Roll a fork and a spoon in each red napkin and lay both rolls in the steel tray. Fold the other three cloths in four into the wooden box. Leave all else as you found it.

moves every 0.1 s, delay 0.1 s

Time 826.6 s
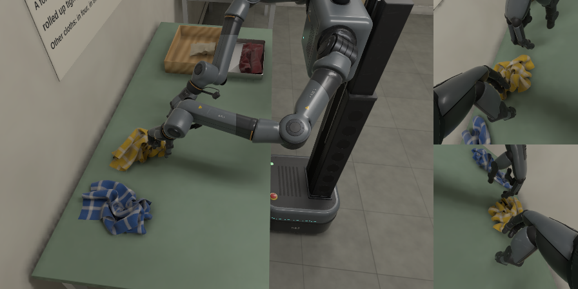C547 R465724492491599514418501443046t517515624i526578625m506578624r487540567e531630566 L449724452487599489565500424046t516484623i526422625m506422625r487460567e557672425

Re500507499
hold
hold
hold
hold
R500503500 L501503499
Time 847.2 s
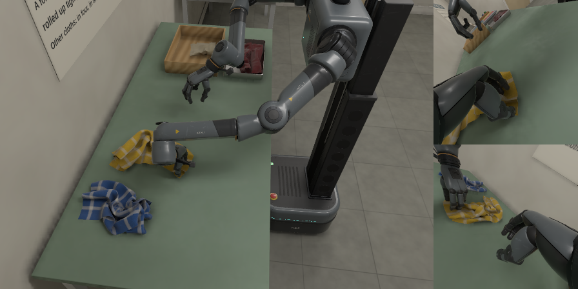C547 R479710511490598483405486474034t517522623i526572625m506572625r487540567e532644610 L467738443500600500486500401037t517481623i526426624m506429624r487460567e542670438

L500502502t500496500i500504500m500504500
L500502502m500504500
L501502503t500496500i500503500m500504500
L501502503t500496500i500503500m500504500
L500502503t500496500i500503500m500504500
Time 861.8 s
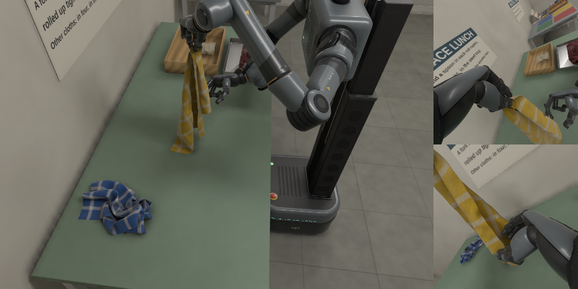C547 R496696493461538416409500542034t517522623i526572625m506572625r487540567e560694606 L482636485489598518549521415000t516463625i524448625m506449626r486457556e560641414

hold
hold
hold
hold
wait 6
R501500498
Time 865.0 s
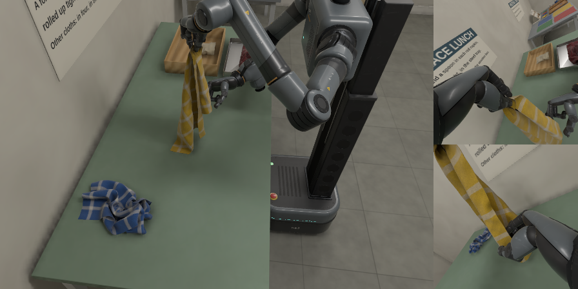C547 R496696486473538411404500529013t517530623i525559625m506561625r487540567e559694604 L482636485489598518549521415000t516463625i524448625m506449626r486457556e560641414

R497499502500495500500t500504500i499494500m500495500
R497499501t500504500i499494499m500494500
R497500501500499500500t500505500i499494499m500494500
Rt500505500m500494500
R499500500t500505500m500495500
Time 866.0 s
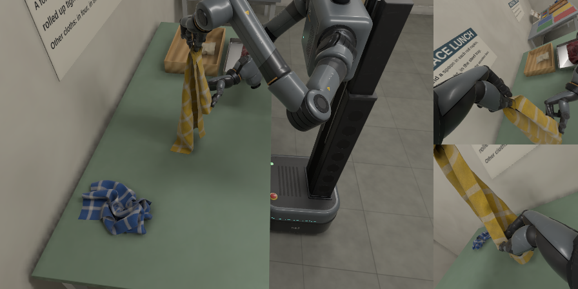C547 R494695486479538410403500522000t516537624i524551625m506550625r487540566e558692607 L482636485489598518549521415000t516463625i524448625m506449626r486457556e560641414

Rm500489494r500500497
Rr500500497
Rr500500497
Rr500500497
Rr500500497
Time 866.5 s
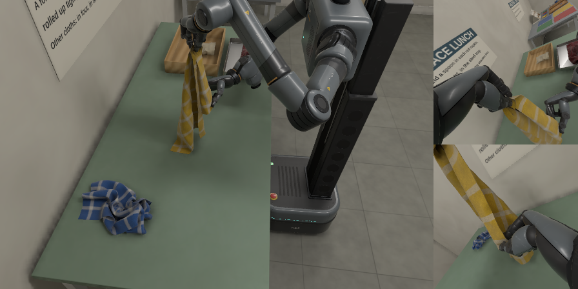C547 R494695486479538410403500522000t516537624i524549625m506549625r487540561e558692607 L482636485489598518549521415000t516463625i524448625m506449626r486457556e560641414

R500499503
R499496508502499500500r500501498 L499500498
R499492515504499500500e493488516 L498499497
R498488523506499500500r500501499e491482524 L497499496
R498487528507499500500r500501499e492478528 L497500496
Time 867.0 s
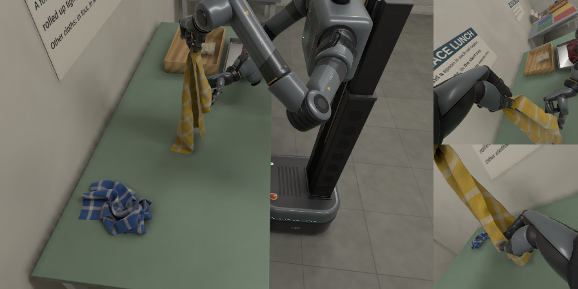C547 R494694490480540411402499521000t516537624i524549625m506549625r487541558e556690610 L482635484489598518549521415000t516463625i524448625m506449626r486457556e560641414

R498486529507498500500r500501499e493476528 L497500495
R498485529508498501500r500501499e495475528 L497500495
R498485529508498501500e496474527 L497500495
R497484528508499500500e497472525 L497499495
R496482526509499500500e495469522 L496499496
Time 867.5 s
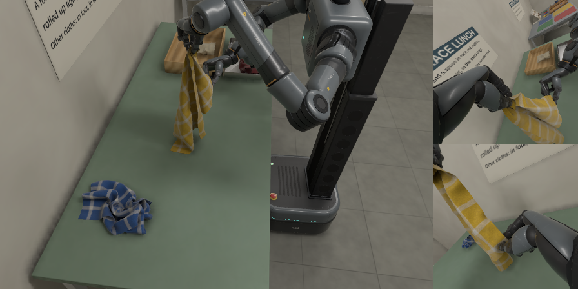C547 R492686507482553417402495518000t516537624i524549625m506549625r486543556e553674628 L480636481489598518549521415000t516463625i524448625m506449626r486457556e560641414

R494479523510498501500e493466518 L495499497499499500500
R492477520511499501500e492465514 L494499497
R491474517512499501500e490463509 L493498498499500499500
R491473516512499501500e492464509 L493499498
R491473517512499502500e494463508 L493499498
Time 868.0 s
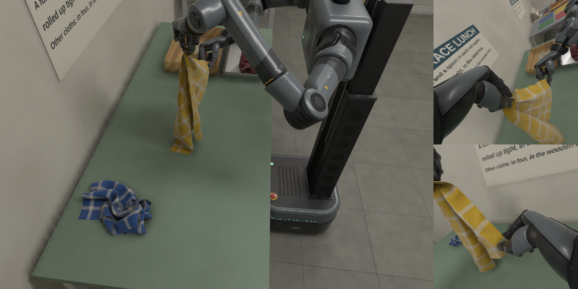C547 R488674519483568429402490515000t516538624i524549625m506549625r486543556e549655635 L477635480490598517549520415000t516463625i524448625m506449626r486457556e557640415

R490474517512499502500 L494498499499500500500
R491474517512499501500 L494499499
R491473517512499501500 L493499498499500500500
R490473515512499502500 L492498498
R487474513512499502500 L490498499500500499500
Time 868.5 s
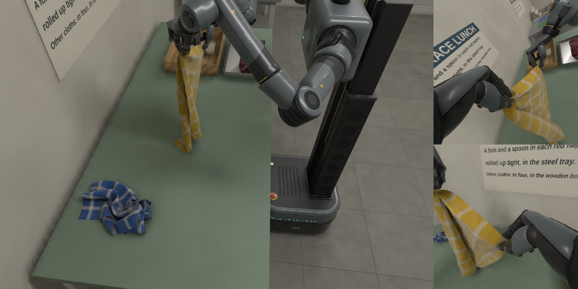C547 R483660529481581445402484510000t516538624i524549625m506549625r486543556e547638637 L473635479491598516549518415000t516463625i524448625m506449626r486457556e554640417

R484475511512500503500 L487498500500500498500
R481476509512501504500e493475490 L484498501500500497500
R479477506511501504500 L482497501501500497500
R478477504511501504500 L481497500501500497500
R478478504512501504500 L481498501501500497500
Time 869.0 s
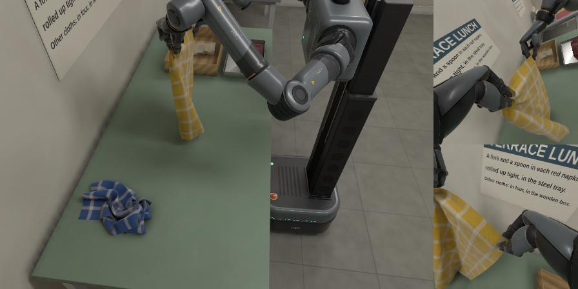C547 R473648534476590464403477507000t516538624i524549625m506549625r486543556e544626632 L465633479496599517550517415000t516463625i524448625m506449626r486457556e545638424

R479477505512501504500 L481498501501501496500
R479477505512500504500 L481497501501501497500
R478477505511500505500 L481497501501500497500
R480480504510501504500 L483497501501500497500
R484484503508501503500 L487497501501500498500
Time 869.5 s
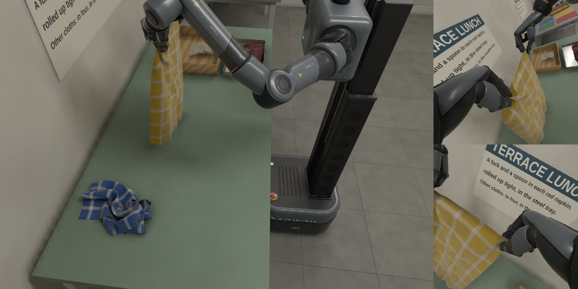C547 R461636537469594484405468501000t516538624i524549625m506549625r486543556e539618624 L455632479503598519550515415000t516463625i524448625m506449626r486457556e536635433

R490489502506501503500 L491499500500500499500
hold
R500498501
hold
hold
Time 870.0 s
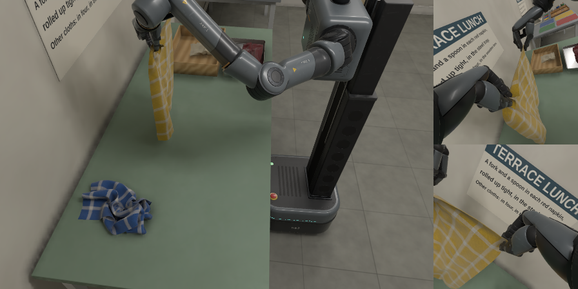C547 R457632538466594491406466500000t516538624i524549625m506549625r486543556e539616622 L451632480504598519550514415000t516463625i524448625m506449626r486457556e534634435

hold
hold
hold
hold
hold
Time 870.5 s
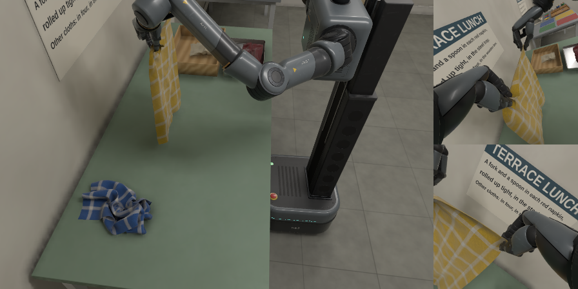C547 R457632538466593491406465500000t516538624i524549625m506549625r486543556e539616622 L451632479504598519550514415000t516463625i524448625m506449626r486457556e534634435

hold
L500499500500500499500
hold
hold
hold
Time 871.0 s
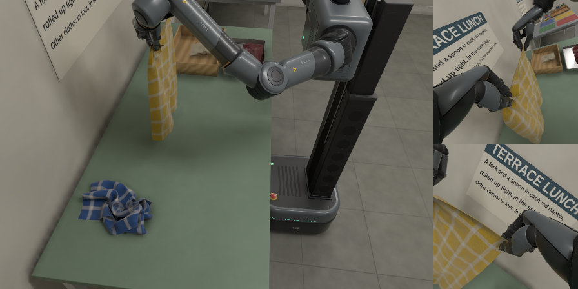C547 R457632538466593491406465500000t516538624i524549625m506549625r486543556e539616622 L451632480505598519550514415000t516463625i524448625m506449626r486457556e534633436

hold
hold
hold
hold
hold
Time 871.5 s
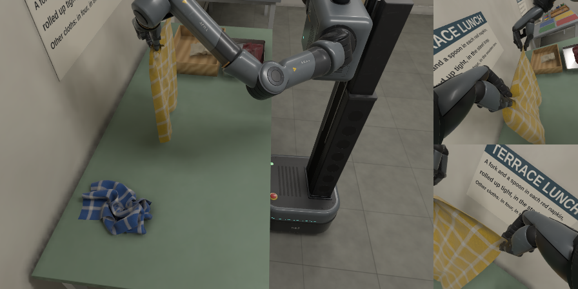C547 R457632538466593491406465500000t516538624i524549625m506549625r486543556e539616622 L451632480505598519550514415000t516463625i524448625m506449626r486457556e534633436

hold
hold
hold
hold
hold
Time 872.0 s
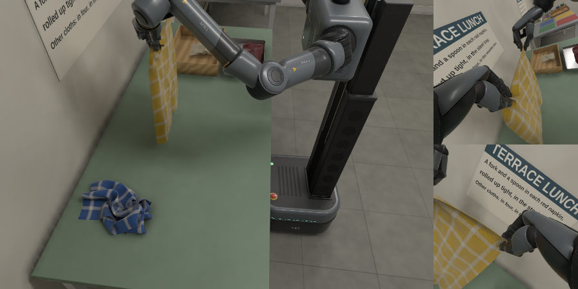C547 R457632538466593491406465500000t516538624i524549625m506549625r486543556e539616622 L451632480505598519550514415000t516463625i524448625m506449626r486457556e534633436

hold
hold
hold
hold
hold
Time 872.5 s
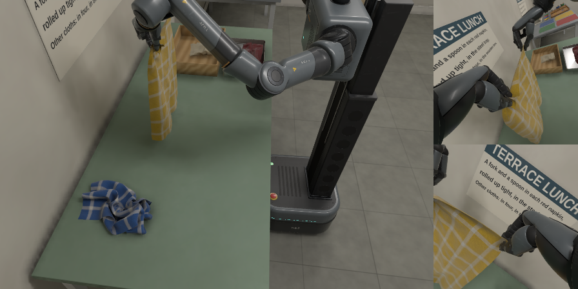C547 R457632538466593491406465500000t516538624i524549625m506549625r486543556e539616622 L451632480505598519550514415000t516463625i524448625m506449626r486457556e534633436

hold
hold
hold
hold
hold
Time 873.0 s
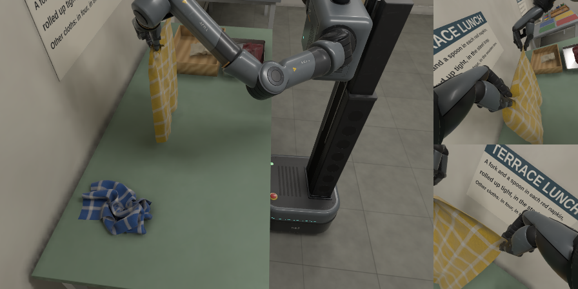C547 R457632538466593491406465500000t516538624i524549625m506549625r486543556e539616622 L451632480505598519550514415000t516463625i524448625m506449626r486457556e534633436

hold
hold
R495500500e500497498 L495500501501498501500
R489500501501500502500 L489501501502496502500
R482501502502500503500 L482501501504494504500
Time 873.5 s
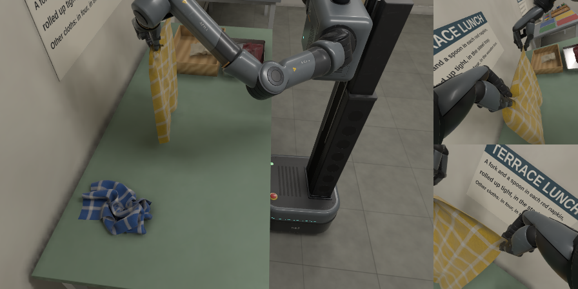C547 R455632538465593491406465500000t516538624i524549625m506549625r486543556e538616621 L450632480504598520552515416000t516463625i524448625m506449626r486457556e533634436

R477502503502500503500 L477501502505493505500
R474502503501501504500 L475502502505492505500
R474502503501501505500 L475501503505492505500
R475502504501501505500 L475501503505491505500
R476500504501501505500e495500490 L476501503505491505500
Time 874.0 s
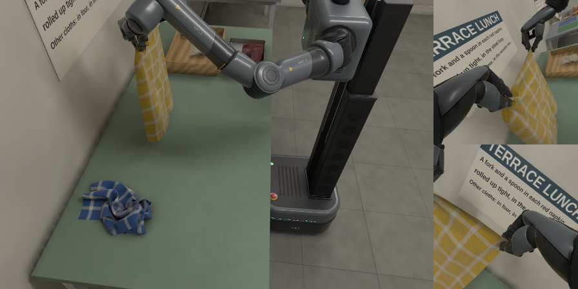C547 R442633540459591495409459500000t516538624i524549624m506549625r486543556e535618616 L437632481493596529561527425000t516463624i524448625m506449626r486457556e531635440

R476500503501500504500 L476501502505491505500
R475500503502500505500 L476501502505492505500
R475502503502501505500 L475501502505492505500
R475502503501501505500 L475501503505491505500e495500507
R476502503501501504500 L477501503505491505500e498501504
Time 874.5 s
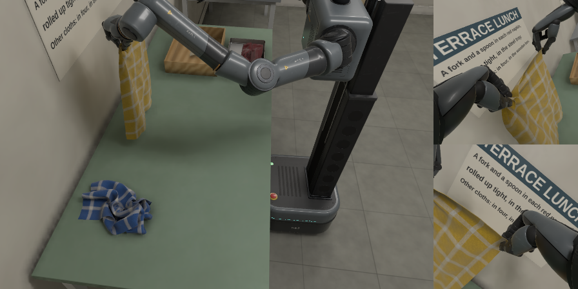C547 R428633542452588498412452500000t516538624i524549624m506548625r486543556e532620609 L423633483480591535569539439000t516463624i524448625m506449626r486457556e528636445

R479503502501501504500 L480502502505492505500
R489504501501500504500 L488505501503494504500
R499508501 L498508500501496502500
R508511500 L508511500500498500500
R514513499 L515513499
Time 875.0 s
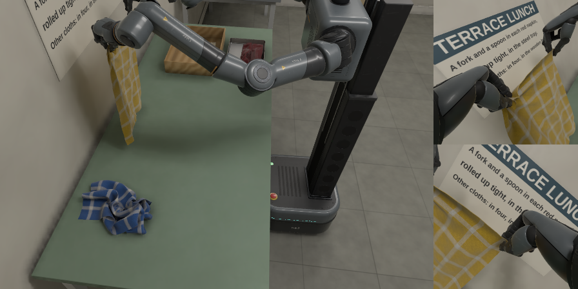C547 R421636542447585500415447499000t516538624i524549624m506548625r486543556e531622607 L416636483471588537573546449000t516463624i524448625m506449626r486457556e528638445

R517514499e502503511 L517514499499500499500
R517514499e504502513 L517514498
R517514499 L516514499499500499500
R516515499500500500500 L516515499499500498500
R516515499 L517515499
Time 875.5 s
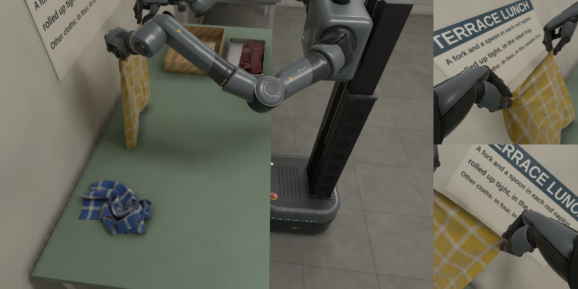C547 R429643542447585499415447499000t516538624i524549624m506548625r486543556e533625613 L424643483471589536574544449000t516463624i524448625m506449626r486457556e535646435

R518517498 L518517499499501498500
R521518498 L520518498499501498500
R522520498501501500500 L522520497499501498500
R523522498e503507507 L523522498499502497500
R524523498e504507509 L523522498499502497500
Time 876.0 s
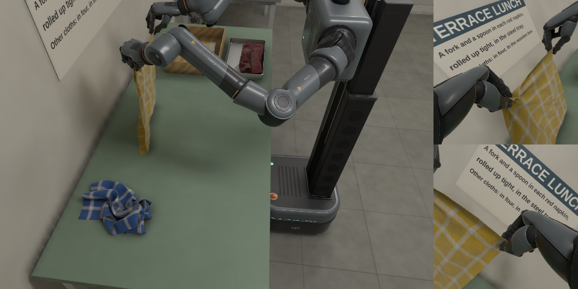C547 R440653541447585500415447500000t516538624i524549624m506548625r486543556e535630618 L434653482474590535574541447000t516463624i524448625m506449626r486457556e543652427

R524522498e504509509 L523522499499502498500
R523523498501500499500e503509507 L523523499499501498500
R523522498e502508505 L523522498499501497500e511504492
R524523498501501500500e502510504 L524523498499502497500e519506489
R524523498e501509503 L524522498499502498500
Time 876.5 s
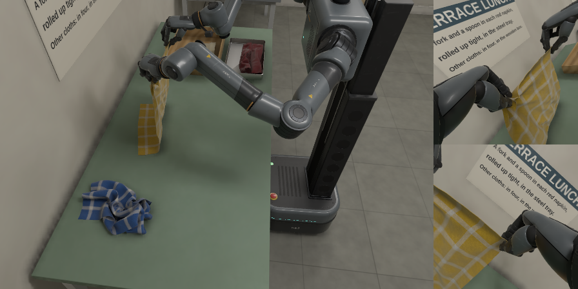C547 R453665540447585501415447499000t516538624i524549624m506548625r486543556e537634623 L447665481480592533575537445000t516463624i524448625m506449626r486457556e554656420

R523523498e501511502 L524523498499501498500
R523521498501500500500 L523521498499501497500
R524523498 L523522498499502497500
R524523497501501499500 L523523498499502497500
R524523497 L523523498499502498500
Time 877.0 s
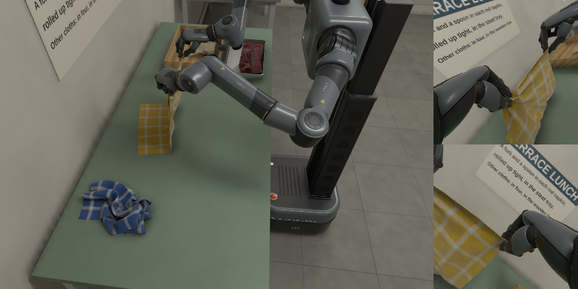C547 R467679539447584503415447500000t516538624i524549624m506548625r486543556e538642624 L461679480485593532575532442000t516463624i524448625m506449626r486457556e567658413

R523522498501500500500e501510499 L523523498499502498500
R523523498e501509499 L523522498498501497500
R524523498 L523522499498501497500
R523522498501501500500 L522522499499502498500
R519517498 L518518498499501498500
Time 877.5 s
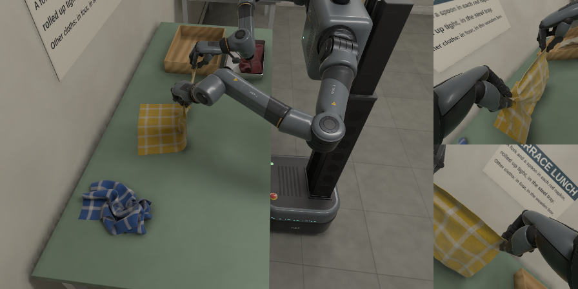C547 R480691538447585504415447499000t516538624i524549624m506548625r486543556e539649624 L474691479489595530574528439000t516463624i524448625m506449626r486457556e578659410

R513512498 L514513498499501498500
R506507499 L507506499
R502503500500500499500
hold
hold
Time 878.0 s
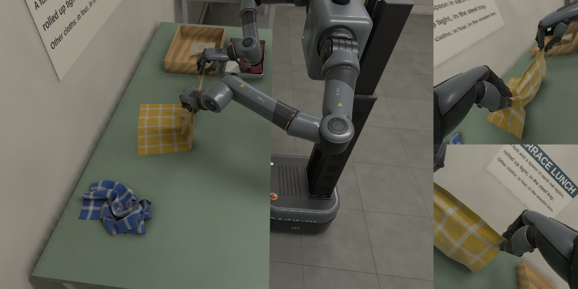C547 R485696537447585505415447500000t516538624i524549624m506548625r486543556e539651623 L479695478491595529574526438000t516463624i524448625m506449626r486457556e581659409

hold
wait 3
R501500500 L501501500
R505504500 L505505500500501500500
R510510499 L510509500499503499500
R516515499e501507498 L516515499498505498500e508496497
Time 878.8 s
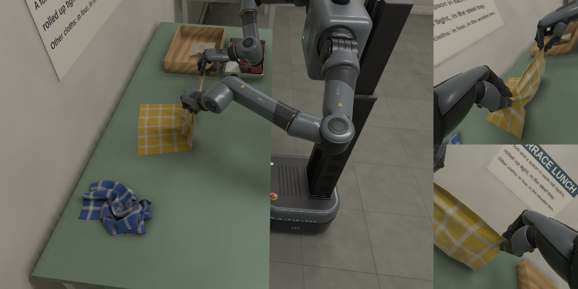C547 R486697537447585505415447500000t516538624i524549624m506548625r486543556e539652624 L480697478492595529573526437000t516463624i524448625m506449626r486457556e581659409

R521519498501499500500e501509497 L520519498497506499500
R523521498e502512497 L522521498497506499500
R524522498e502514496 L523521498497506498500
R523522498501499500500 L523521498497507498500
R523522498 L522521499497507498500
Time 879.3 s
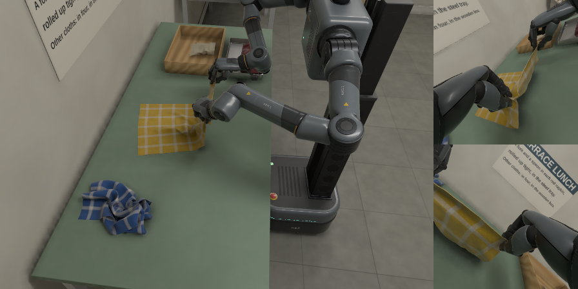C547 R499709536447585505415447498000t516538624i524549624m506548625r486543556e541659621 L493709477498597525565520427000t516463624i524448625m506449626r486457556e588658408

R523521498 L522521499497506498500
R523521498 L523522498497506498500
R523522498501499500500e503513493 L523521498496507498500
R523522498e503512493 L522521499496507498500
R523521498e504515493 L522521498497507498500
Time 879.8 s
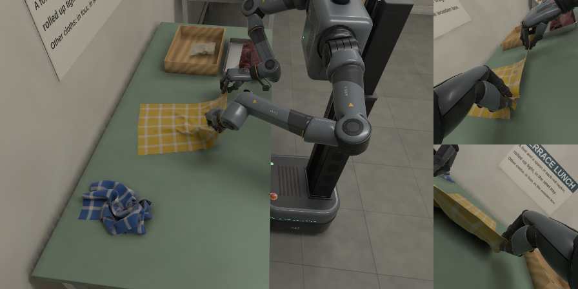C547 R511721535447585505415447496000t516538624i524549624m506548625r486543556e543668618 L506720476504598518557513419000t516463624i524448625m506449626r486457556e593657407

R522520498e505516493 L522521498497506498500
R521518498501499500500e505514494 L520518499497506498500
R519514499e505511495 L518514499497506499500
R518511499500499500500e504509496 L515510499496506500500
R516508499500499500500 L514508499496506501500
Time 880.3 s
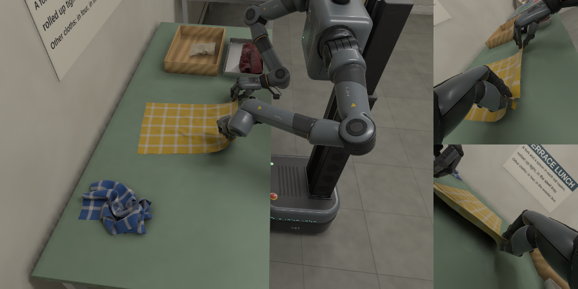C547 R521729534447584506415447495000t516538624i524549624m506548625r486543556e545674615 L515729475508599513548508413000t516463624i524448625m506449626r486457556e596657407

R516507499500499499500 L513508499496506501500
R515506499500499499500e509512501 L513507500496505501500
R515506499500499500500e514516503 L513507500496505500500
R515506499500499500500e516517504 L512506499497505500500
R513505499500499500500e514514503 L509505499497505501500
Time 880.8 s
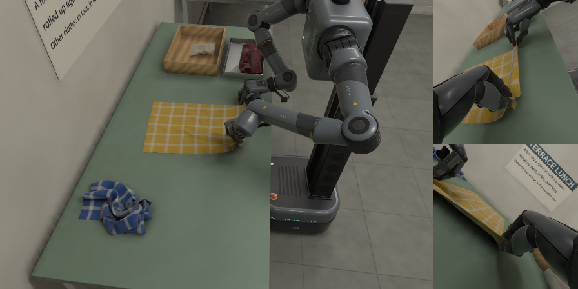C547 R531733533447585504415447493000t516538624i524549624m506548625r486543556e551682615 L523733475507600505538502407000t516463624i524448625m506449626r486457556e598655407

R509503499e511510503 L507504500498504501500
R504501500 L504502500
R501501500
L500500500
hold
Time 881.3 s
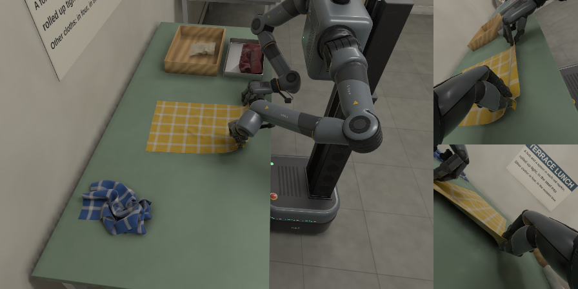C547 R533734533447585504415447493000t516538624i524549624m506548625r486543556e554684616 L525734475506600503534500406000t516463624i524448625m506449626r486457556e598654406

hold
R501500500e503502502 L501501500500502500500
R501501500e506505503 L501503499500506501500
R502503501e508506504 L502504499499509502500
R503504501e509506503 L503505499499512503500
R503504500e509506503 L503505499499513503500
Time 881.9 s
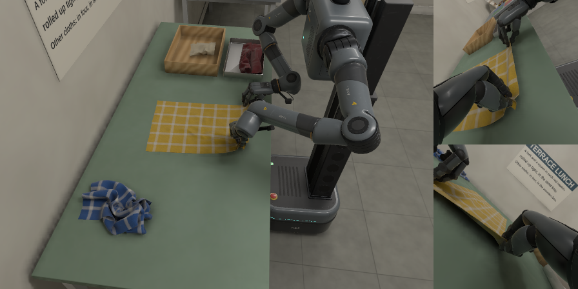C547 R534735533447585504415447493000t516538624i524549624m506548625r486543556e557687617 L526736474504600501522500402000t516463624i524448625m506449626r486457556e597655407

R502504500e509507503 L503506498499513503500
R502503500e509506503 L502505498499510503500
Re508505503 L502504499500507501500
R501501500 L501503499500504500500
hold
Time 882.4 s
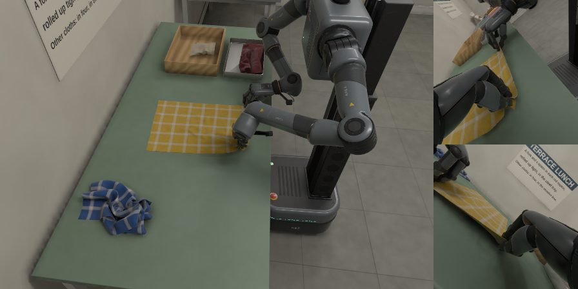C547 R535736533447585504415447493000t516538624i524549624m506548625r486543556e561690618 L527738474500600500505500400000t516463624i524448625m506449626r486457556e595657407

R500500500 L500502499
hold
Rt503522492i499489496 Lt502480493i499508497m500510495
Rt502514495i500497498m500498497r500499502 L500502498t501490496i500500499m500501497r500501502
Rt501498498i501512502m500511499r500499505 L500502497t500510500i502482502m500484500r500501505
Rt501487499i502519501m500519500r500497507 L500502496t500524499i502476500m500472500r500502509
Rt501485500i502521500m500519501r500498507 L501502496t500527500m500478500r500501508
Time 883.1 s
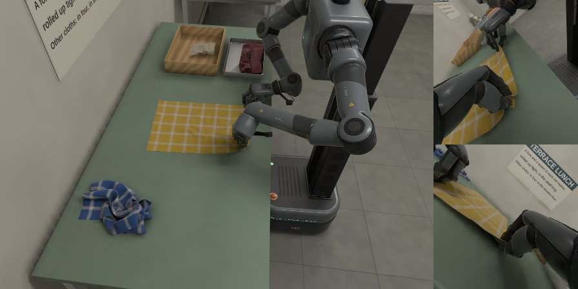C547 R535736533447585504415447493007t516535623i524558627m506559624r487541561e561690618 L527738473500600500505500400020t517471624i525436626m506434626r487459561e595656407

R502500500r500499505 L501502497t500519499i502478498m500484499r500501505
R504501501t500488501i501506499 L500502497t500510499i502484498m500490499
R505501502t500488501m500501500 L500501497t500502500i501487498m500493499
R504501502t500488501 L500500497t500499500m500495500
R505501503t499488502e505502504 L500500497i500504501
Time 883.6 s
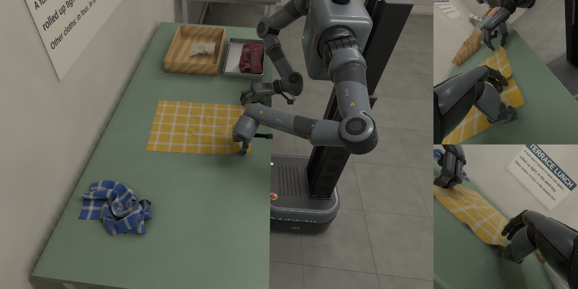C547 R536735533447585504415447493027t518527622i526571625m506570625r487540566e562690619 L527738471500600500505500400059t517489623i527411623m506416624r487460566e596656407

R505502505t499488502e509503506 L500500497t500498500i499507501
R505502506e511503508 L500500497i499507501m500501500
R506502507t498489502e511502509 L500499497
R506503509t498489502e508500509 L500499497i500502501m500502501
R505503510t497489501 L500500497m500503500
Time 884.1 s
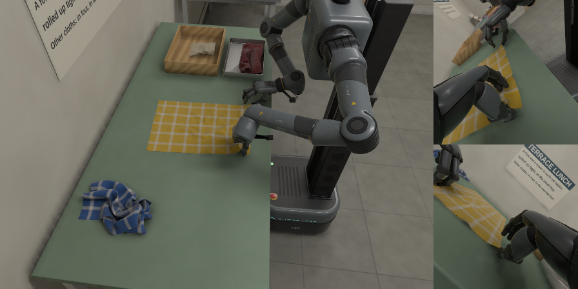C547 R539735536447585504415447493029t518525624i526571625m506570625r487540566e566691622 L527738469500600500505500400053t517487623i527419624m506416624r487460566e597655407

R505503511 L500500497
R505503511 L500499497m500502500
R503503508
Rt497490501
hold
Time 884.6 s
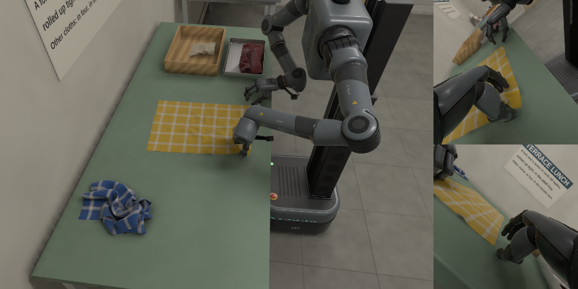C547 R541734540447585504415447493031t517523624i526571625m506570625r487540566e568689626 L527738468500600500505500400052t517487623i527419625m506419624r487460566e597654406

hold
R500494504499499497500 L500491500
R498484507497499493500 L500481500
R496478508495499492500t499498500e497484517 L500477500
R497479507496500492500t501507500e497484515 L501480499
R499486503498500495500t502508499e499491509 L501488499
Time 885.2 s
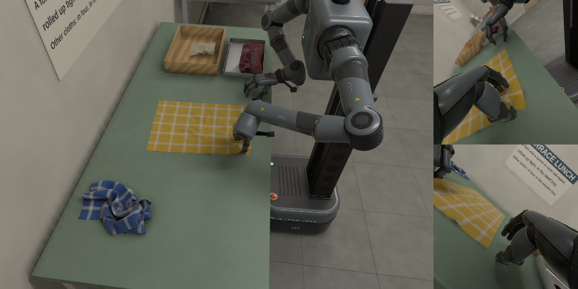C547 R540728543455589499411455494038t515515624i526571625m506570625r487540566e567683633 L527730468500600500506500400052t517487623i527419625m506419624r487460566e598648405

R500495500499500499500t502507499
R500500500 L500500500
hold
R499500500t500497500i500503500m500503500 L499500500t500502500i500498500m500498500
R495499499500500499500t500491500i501508500m500508500 L496498500500496500500
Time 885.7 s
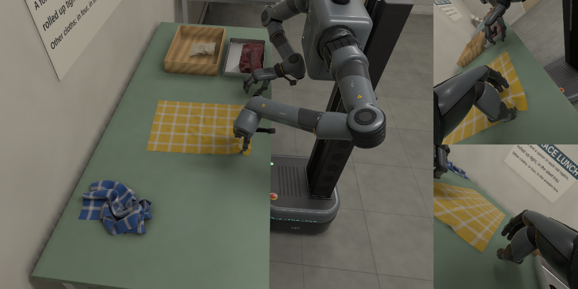C547 R540726543458591498410458495031t517523624i526571625m506570625r487540566e567683633 L527728468500600500505500400052t517487623i527419625m506419624r487460566e598648405

R489497497500500497500t500488500i501512500m500512500 L492496500500492500500
R482495495500500496500 L487495501500487500500
R477494494500501495500 L483493501500484501500e499493499
R475494494500501494500t500498500e487493495 L482492501500482501500e498492499
R475494494500501494500 L482492501500482500500e498493499
